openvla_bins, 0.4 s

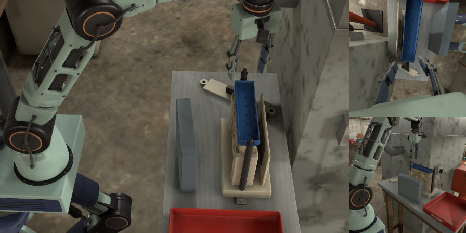R 180 -118 1147, 1 66 75, -95 24 -20, 70. Base. Camera 1032, 0 -67 -74

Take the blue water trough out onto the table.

124 178 102 128 170 174 129 128 128 128
